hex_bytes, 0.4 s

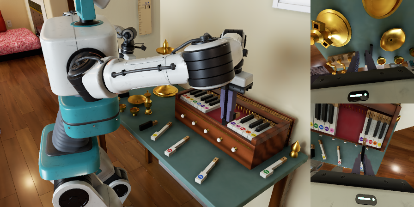R 230 471 758, 6 100 5, 67 0 -75, 11. L -181 588 1306, -19 98 -2, 48 7 -88, 24. Base. Camera 658, -1 48 87, 100 2 0

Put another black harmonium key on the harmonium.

C6E73F8947D57F297EFFF800800800800800800D09800800800
